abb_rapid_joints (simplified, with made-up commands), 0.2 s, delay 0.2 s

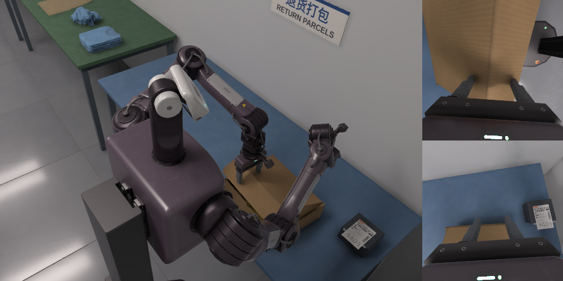R joints 41 -3 -15 77 -27 -90 46, 684 -84 1079, 46 -1 -89, -7 -100 -2, 54. L joints 105 23 -117 106 -66 4 78, 442 71 1013, 5 0 -100, -100 7 -5, 82. Torso joints 845. Base. Camera -237 -498 2042, 46 55 -70, 78 -62 4
T_ROB_R: MoveAbsJ [40.5,-2.7,-15.0,77.0,-26.9,-90.1,46.1], v10, fine, tool0;
T_ROB_R: g_MoveTo 53.9;
T_ROB_L: MoveAbsJ [104.9,22.6,-116.8,106.5,-65.5,4.3,78.0], v10, fine, tool0;
T_ROB_L: g_MoveTo 81.8;
Set_torso [844.9];
Set_base [0.0,0.0,0.0];

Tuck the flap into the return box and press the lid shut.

T_ROB_R: MoveAbsJ [42.9,-3.2,-20.4,65.5,-23.1,-83.2,47.5], v300, fine, tool0;
T_ROB_R: g_MoveTo 88.2;
T_ROB_L: MoveAbsJ [104.9,22.6,-116.9,106.5,-65.5,4.2,78.0], v10, fine, tool0;
T_ROB_L: g_MoveTo 81.6;
